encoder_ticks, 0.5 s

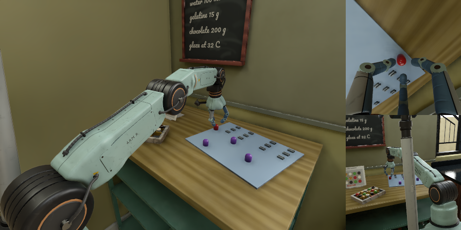R joints -9 56 29 -2 73 2, 714 110 59, 21 3 -98, 97 12 21, 40, tips 0 -27 146, 24 14 147, -24 14 147. Torso joints 232. Base. Camera -34 -344 454, 64 67 -39, 71 -70 -3
1948,2685,2380,2027,2880,2066,40,0,-27,146,24,14,147,-24,14,147,232,0,0,2048

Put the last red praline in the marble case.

1948,2686,2419,2027,2841,2067,20,0,-17,146,16,9,147,-14,8,146,232,0,0,2048
